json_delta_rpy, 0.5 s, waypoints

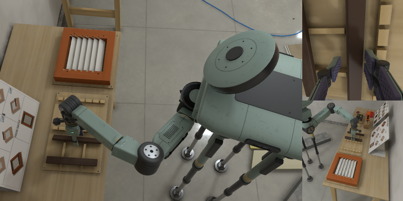R 672 258 37, -4 16 -99, 24 -96 -16, 43. Base. Camera 297 673 1451, 8 -44 -89, -95 -30 7

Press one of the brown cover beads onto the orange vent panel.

{"arm": {"position": {"x": 1.3, "y": -2.7, "z": -12.4}, "rotation": {"roll": 2.4, "pitch": 0.6, "yaw": 0.0}}}
